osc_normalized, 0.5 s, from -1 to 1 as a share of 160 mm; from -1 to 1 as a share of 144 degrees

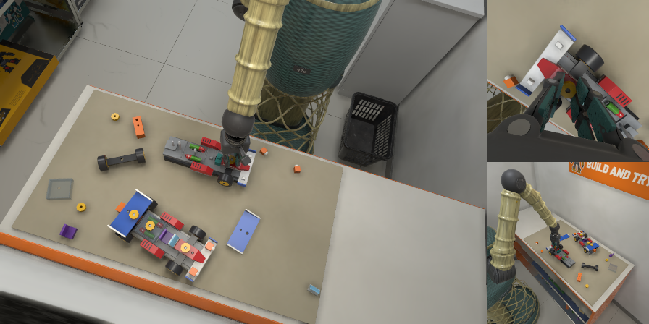R 565 -145 99, 1 1 -100, 40 -92 0, 23. Base. Camera 1020 -96 1083, -42 -1 -91, -26 96 11

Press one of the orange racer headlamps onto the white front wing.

[0.001, 0.002, 0.022, 0.000, 0.001, -0.001, 0.41, 0.000, 0.000, 0.000]
